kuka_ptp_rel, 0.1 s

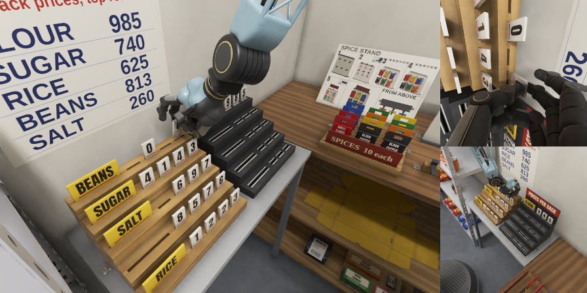R joints 40 44 20 117 13 -19 -28, 756 -281 1015, 62 -18 -77, 73 -22 64, 0, tips 0 6 166, 30 50 178, 0 29 179, -30 -25 119. Torso joints 658. Camera 456 196 1364, 29 -74 -61, -93 -37 1

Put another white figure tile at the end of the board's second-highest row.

PTP_REL {A1 2.07, A2 -1.49, A3 0.82, A4 0.75, A5 -1.25, A6 1.18, A7 0.25}
